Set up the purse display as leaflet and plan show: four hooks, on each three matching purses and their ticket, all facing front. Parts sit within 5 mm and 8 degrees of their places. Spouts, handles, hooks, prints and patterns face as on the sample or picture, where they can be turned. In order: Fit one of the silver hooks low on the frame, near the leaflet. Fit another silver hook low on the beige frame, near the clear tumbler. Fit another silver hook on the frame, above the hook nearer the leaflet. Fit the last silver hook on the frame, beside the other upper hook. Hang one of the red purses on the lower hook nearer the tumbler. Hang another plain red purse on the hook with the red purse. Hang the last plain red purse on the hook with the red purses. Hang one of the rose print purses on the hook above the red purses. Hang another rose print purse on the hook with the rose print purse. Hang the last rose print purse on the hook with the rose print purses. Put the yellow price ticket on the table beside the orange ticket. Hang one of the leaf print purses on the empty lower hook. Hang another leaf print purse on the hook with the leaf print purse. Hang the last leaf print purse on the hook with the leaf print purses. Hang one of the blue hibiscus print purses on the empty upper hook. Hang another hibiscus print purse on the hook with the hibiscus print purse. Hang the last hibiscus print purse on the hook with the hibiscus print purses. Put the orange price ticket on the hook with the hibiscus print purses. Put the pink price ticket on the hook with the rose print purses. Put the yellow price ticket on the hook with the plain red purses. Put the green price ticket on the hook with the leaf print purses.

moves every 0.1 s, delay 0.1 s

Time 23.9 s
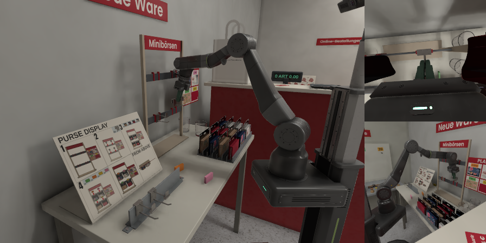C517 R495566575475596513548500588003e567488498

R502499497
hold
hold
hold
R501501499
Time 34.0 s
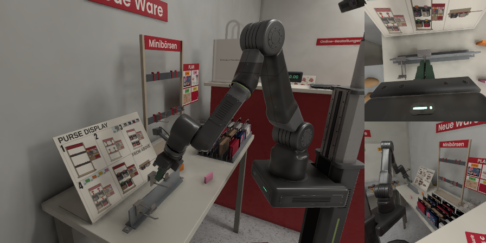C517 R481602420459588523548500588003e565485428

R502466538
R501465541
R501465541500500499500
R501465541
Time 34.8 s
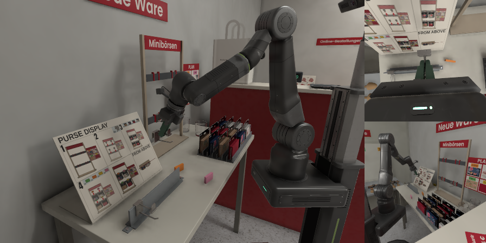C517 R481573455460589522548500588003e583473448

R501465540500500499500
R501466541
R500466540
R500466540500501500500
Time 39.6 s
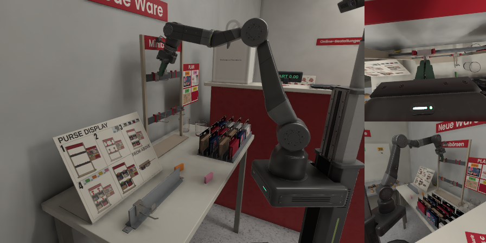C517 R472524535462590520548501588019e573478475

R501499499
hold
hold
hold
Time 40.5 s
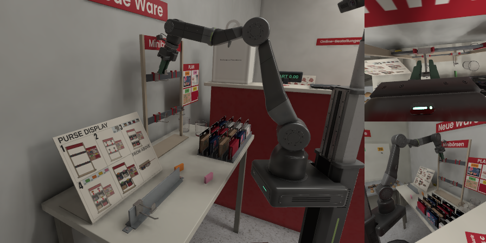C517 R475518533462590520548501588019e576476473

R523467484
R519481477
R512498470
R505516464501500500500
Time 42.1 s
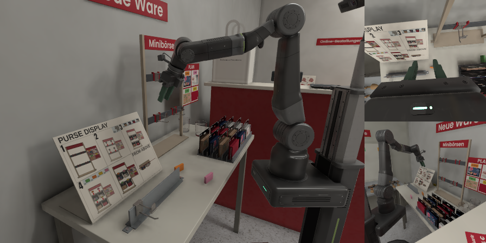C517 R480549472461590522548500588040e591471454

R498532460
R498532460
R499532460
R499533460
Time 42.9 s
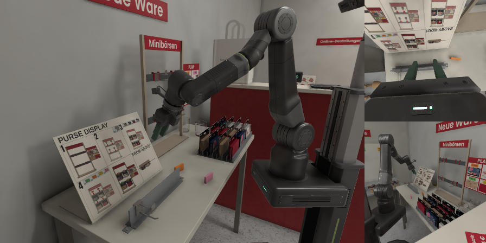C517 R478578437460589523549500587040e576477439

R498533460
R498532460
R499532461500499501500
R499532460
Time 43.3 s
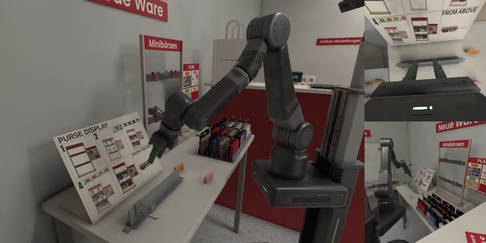C517 R477593419460589523549500587040e567484428

R499532460
R499531462
R499528465
R499521474
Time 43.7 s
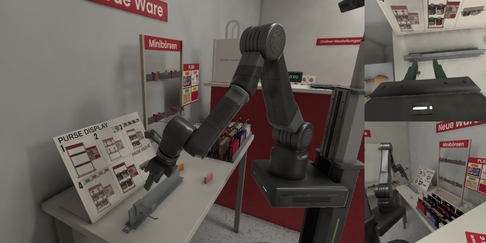C517 R476607402459589523548500588040e560494415

R500512485
R501505494
R501501499
hold
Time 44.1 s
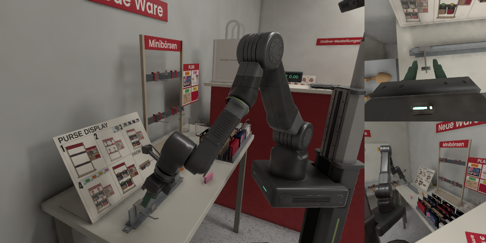C517 R476612395459589523548500588040e558497412

hold
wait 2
R501499502
R501499503
hold
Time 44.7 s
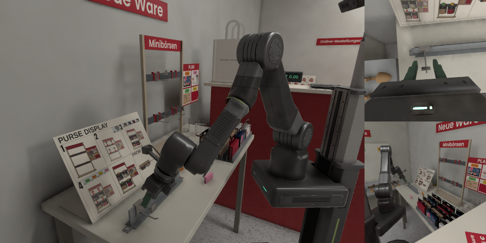C517 R476612396459589522548500588040e558497412

hold
hold
R499501502500500500484
R498505503
R496510504
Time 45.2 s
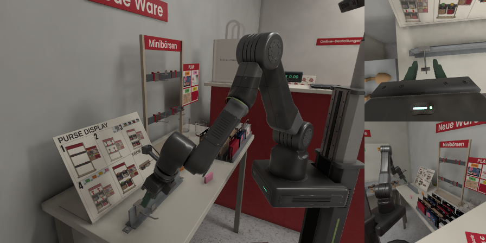C517 R475614396459589522548500588040e557498412

R494512504
R494514505
R495513505500500501500
R496509504
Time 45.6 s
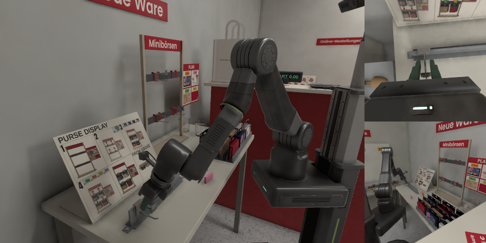C517 R472620398459588522548500588024e553501411

R498505503
hold
R500500501
R501500501500500500476
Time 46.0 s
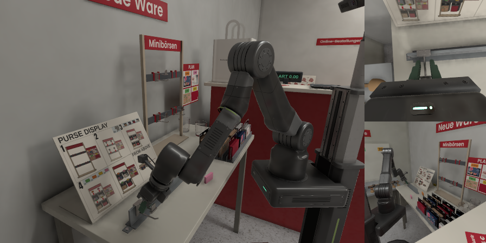C517 R471621398459588523548500588024e552503411

hold
hold
hold
hold
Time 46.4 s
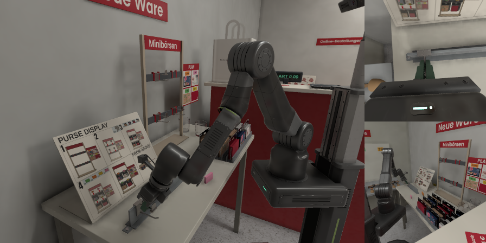C517 R471622398459588523548500588003e552503411

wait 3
R501495501
R501490501
R501482500
R501476501
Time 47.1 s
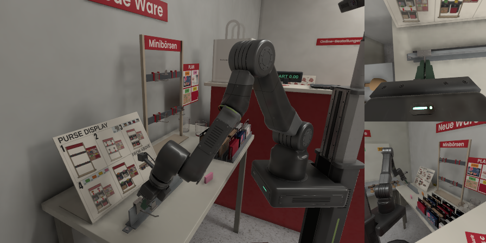C517 R471618398459588523548500588003e553501412

R501472502
R501470505
R503469514
R506468525
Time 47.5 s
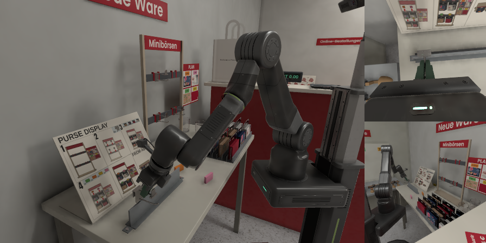C517 R472605401459588523548500588003e559494417

R508467534
R509466540500500499500
R509466542
R509466542
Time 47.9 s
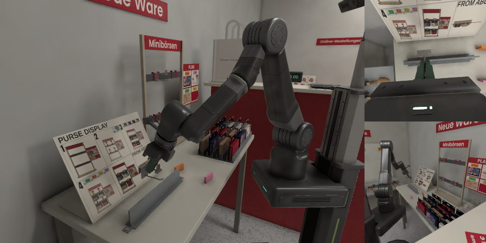C517 R475591417460589522548500588003e567484429

R510466542
R510465542
R510465542
R509465542500500499500
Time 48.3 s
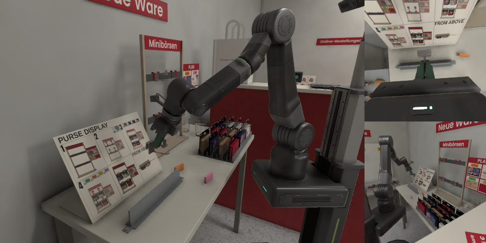C517 R479576435460589522548500588003e578476441

R509466542
R509466542
R509466541500501500500
R509466541
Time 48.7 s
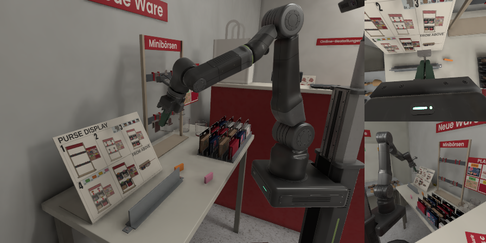C517 R483561453460589521548500588003e589471450

R510466542
R510465542
R509465542500500499500
R509466541
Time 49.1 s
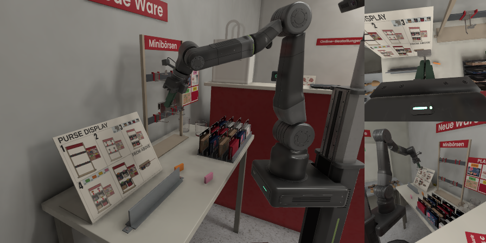C517 R487546472461590521548500588003e598469455

R509467541
R509466541
R509466541
R509466541
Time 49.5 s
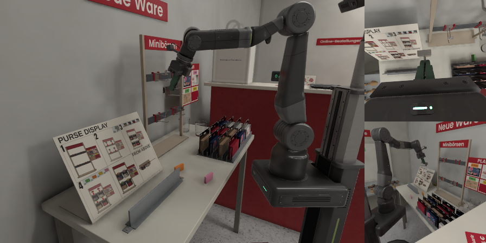C517 R490532490461590521548500588003e602468458

R509466541500500499500
R509466542
R509467542
R508468542
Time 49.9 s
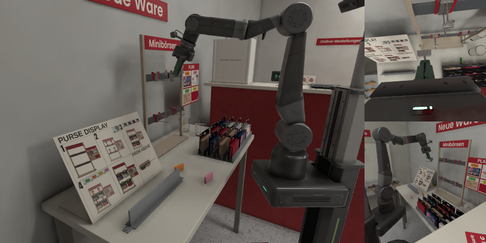C517 R494517508462590521548500588003e601468461

R506475544500501500500
R504484547
R501492551
R499497553
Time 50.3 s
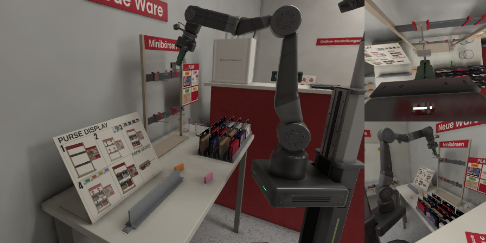C517 R496509529463590520548500588003e594470467

R498499553
R498499553
R499499553
R499499553
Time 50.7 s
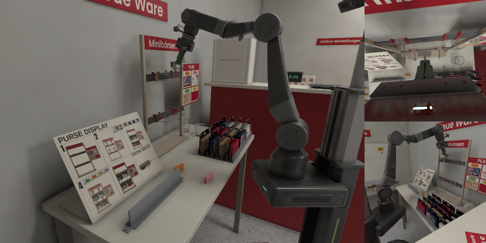C517 R495509553463591520548500588003e583475479

R499499551
R499500547
R500499534
R501499521
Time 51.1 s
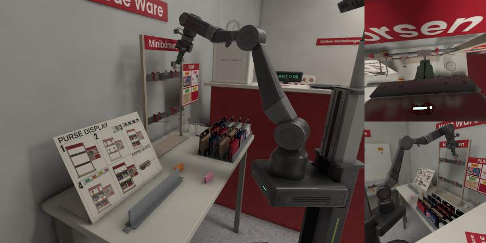C517 R494510573463591520548500588003e573483493

R502498508
hold
hold
hold
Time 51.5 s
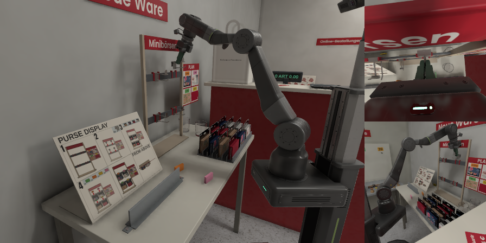C517 R494509576463590521548500588003e572484495

R501499499
hold
R501500499
R501503498
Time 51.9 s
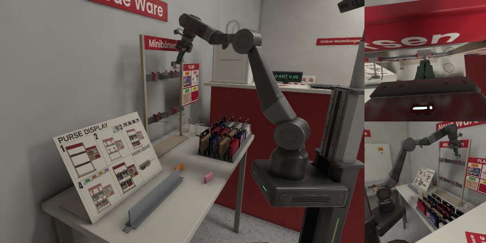C517 R494510576463590521548500587003e572484495

R501507498500499500500
R501510498
R501513499
R502513498
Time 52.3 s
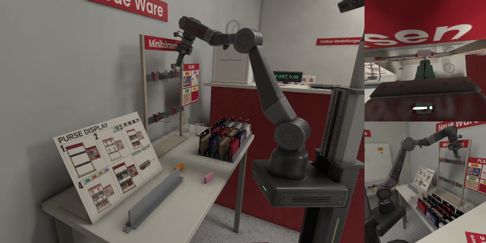C517 R494514576463590520548500588003e573483494

R502513498
R502512498500500501500
R501512499
R501512499
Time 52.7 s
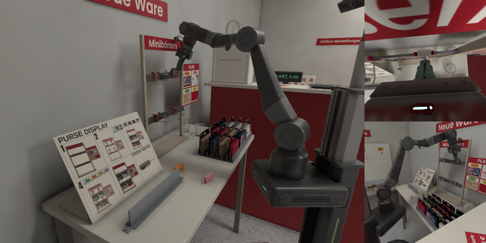C517 R494520576462590520548500588003e575482493

R501510499
R501506498
hold
R501500499
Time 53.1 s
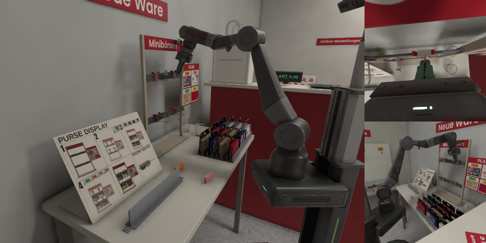C517 R494524575462590520548500588003e575482492

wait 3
R502500499500500500516
hold
hold
R501499498
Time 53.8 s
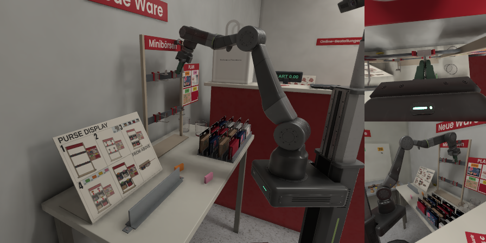C517 R494524576462590520548501588019e575482493

hold
hold
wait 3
R501499498
R501499497
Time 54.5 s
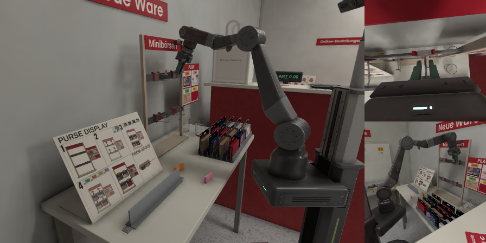C517 R494524575462590520548501588019e575482492

hold
hold
hold
R503494498
R506489496
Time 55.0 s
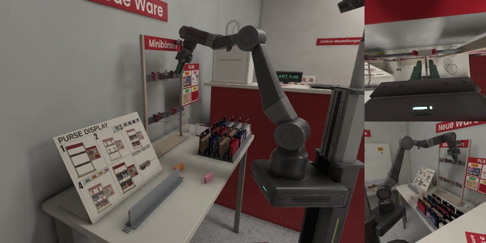C517 R494523575462590520548501588019e576482492

R510479494500498499500
R514470492500496499511
R518462490501491497500
R520459488502487496500
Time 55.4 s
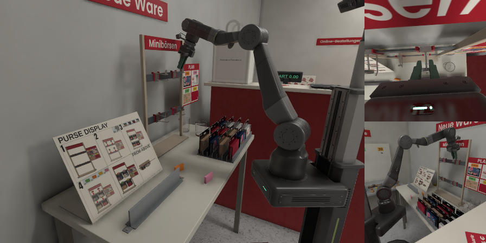C517 R499511572463591518541499591019e578480491

R521466488502484495500
R522478490501483495500
R523502494501482495500
R523525497502482494500
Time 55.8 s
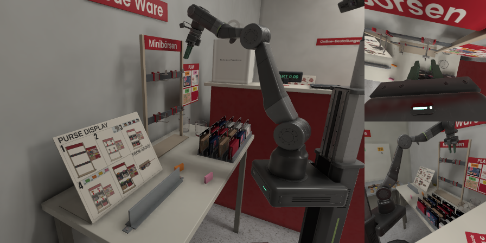C517 R508503568466593511516494598030e581479491

R523540499502482494500
R523545500502482494500
R523547500502483495500
R523547500502483495500
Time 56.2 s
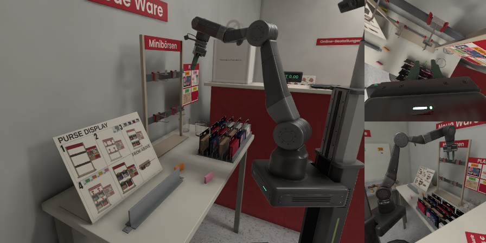C517 R518523569471596505489491599030e587476489

R523547500502482494500
R523547501502482494500
R523547501501483494500
R523547500502483494500
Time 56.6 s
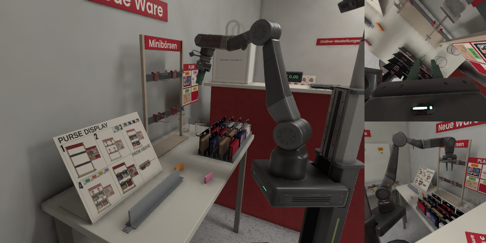C517 R528544569479598501462491592030e588476490

R523547501502482494500
R523546501502482495500
R523546501502482495500
R524546501502482494500
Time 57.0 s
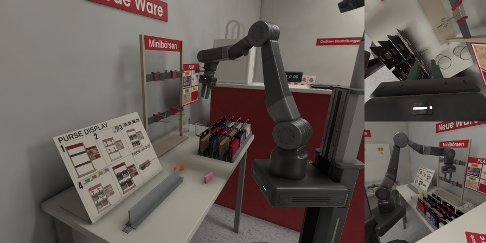C517 R538565570487599499438493578030e588478493

R523547501502483494500
R522547501502483495500
R522545502502483495500
R521541502502484495500
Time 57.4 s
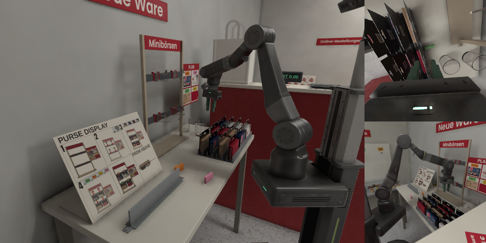C517 R548585571495600499419497559030e585481499

R516531501502488496500
R510519499501493497500
R505508499
R502501499500499500500
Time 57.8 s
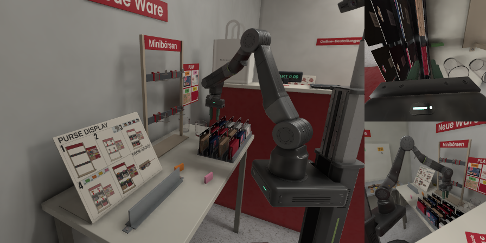C517 R552595572500600500412500548030e583483503

hold
R500499499
hold
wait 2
R500499500
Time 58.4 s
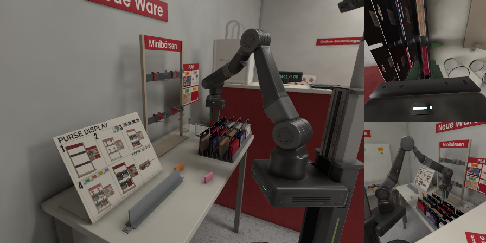C517 R552595572500600500412500548030e583483503

hold
R500500499
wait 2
R500503501500500500488
R499508502
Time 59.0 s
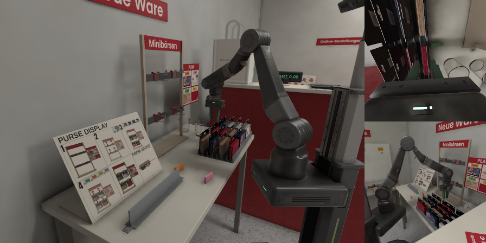C517 R552596572500600500412500548030e583483503

R498516503
R498521503501500500500
R499522502
R500520500
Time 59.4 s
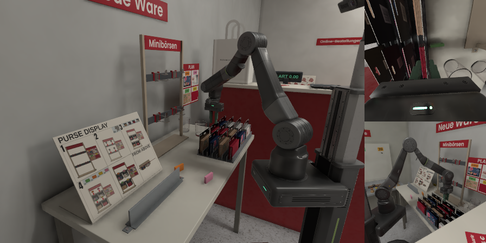C517 R551603574500600500412500548018e580487508

R501514499
R501509499
hold
R501501499
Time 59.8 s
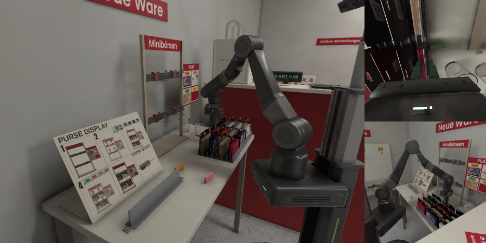C517 R551609574500600500412500548018e578489510

R501500499500500500482
hold
R500499499
hold
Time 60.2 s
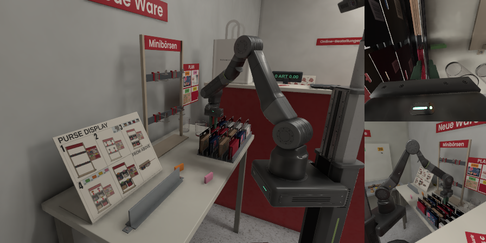C517 R551609574500600500412500548018e578489510

hold
hold
hold
hold
R501495499
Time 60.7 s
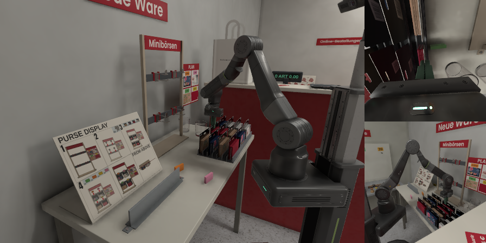C517 R551609574500600500412500548001e578489510

R501490499
R500483499
R500476499
R500468499501500501500
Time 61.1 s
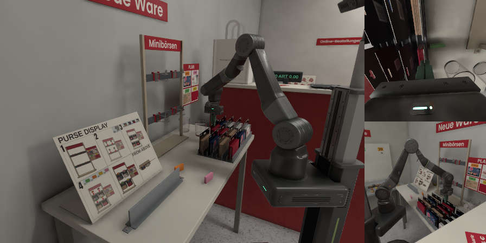C517 R551603574500600500412500548001e580486507

R500461500502500503500
R500455500502500504500
R499452499502500505500
R495455498503500506500
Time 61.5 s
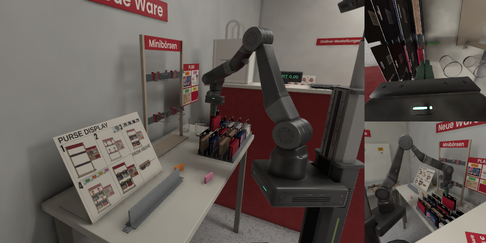C517 R550584574494600503412493548001e587480498

R490463496503500506500
R477480493503500505500
R465497489503500505500
R457509485503500506500
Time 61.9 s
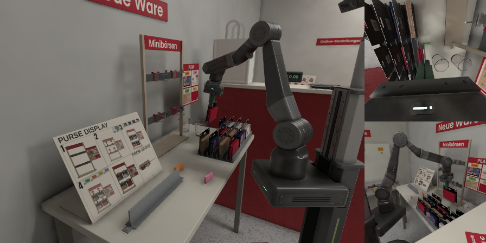C517 R541575571486599508413484547001e588477492

R454513484503500506500
R453514484503500506500
R453514484503500506500
R455513484503500506500
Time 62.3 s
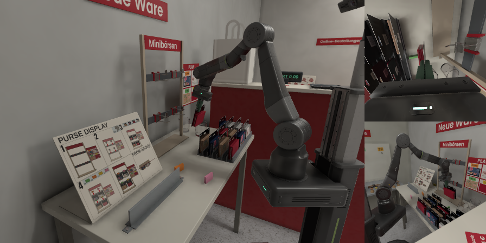C517 R520581565478597512415474546001e581479491

R459513485503500505500
R470509489503500504500
R481505493502500503500
R492501496
